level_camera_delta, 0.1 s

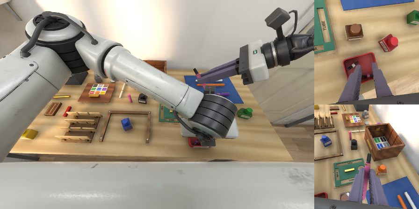R 169 271 300, -64 71 30, 43 0 90, 12. L 179 399 130, 34 93 18, 94 -31 -13, 26. Base. Head 0 56. Camera 453, 0 83 56, 100 0 0

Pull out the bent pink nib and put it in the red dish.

R500500500500500500488 L499463501500500500500 B500500500 E499500
